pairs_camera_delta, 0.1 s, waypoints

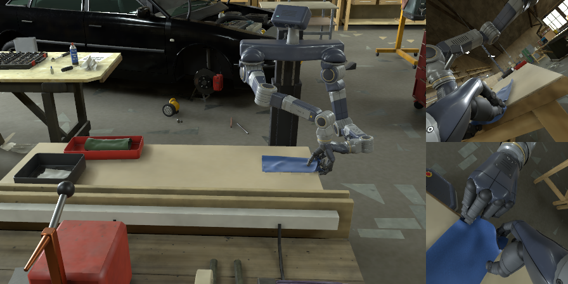R 461 116 1880, -54 77 33, 84 51 19, 54, tips 15 12 124, 24 81 125, 6 81 125, -10 40 66, -21 39 60. L 489 74 1968, -71 67 22, 70 61 37, 0, tips 14 -40 125, 24 -45 124, 7 -49 126, -10 -43 56, -22 -41 51. Base. Camera 1744, -1 -90 -43

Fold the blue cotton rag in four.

R: position x=-1 y=-4 z=-2 rotation rx=+0.0 ry=+0.6 rz=-1.2 thumb thumb_x=+0 thumb_y=+0 thumb_z=+0 index index_x=+0 index_y=+0 index_z=+0 middle middle_x=+0 middle_y=+0 middle_z=+0 ring ring_x=+0 ring_y=+0 ring_z=+0 little little_x=+0 little_y=+0 little_z=+0 | L: position x=+0 y=+0 z=+0 rotation rx=+0.2 ry=+0.4 rz=+0.4 thumb thumb_x=+4 thumb_y=-29 thumb_z=-13 index index_x=-5 index_y=+9 index_z=-5 middle middle_x=-3 middle_y=+15 middle_z=-9 ring ring_x=+0 ring_y=+0 ring_z=+0 little little_x=+1 little_y=+1 little_z=+0 | base forward=+0 left=+0 turn_left=+0.0
